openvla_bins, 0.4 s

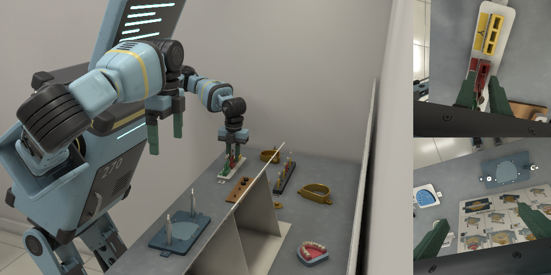R -97 8 1007, 0 94 35, 39 -32 86, 110. L 103 81 1632, 0 94 35, 93 13 -35, 22. Base. Camera 693, 0 -94 -35

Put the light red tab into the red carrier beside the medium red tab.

128 128 128 128 128 128 255 132 95 115 128 128 128 51 128 128 128
